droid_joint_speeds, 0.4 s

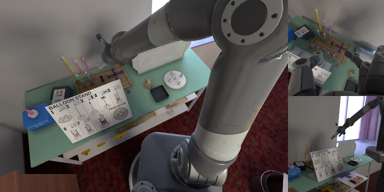R joints -2 18 43 122 109 -6 -37, 515 425 383, 45 52 -73, 82 -56 11, 55, tips 0 -40 176, 30 123 159, 0 38 178, -30 123 159. Torso joints 866. Camera 5 166 938, 48 6 -87, 12 -99 0

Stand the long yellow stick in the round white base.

[-0.70, 0.42, -0.18, -0.54, 0.06, -0.73, 0.70, 0.64, 0.000, 0.000, 0.000, 0.000, -0.005, 0.003, 0.000, 0.000, 0.000, 0.000, -0.005, 0.003, 0.002]
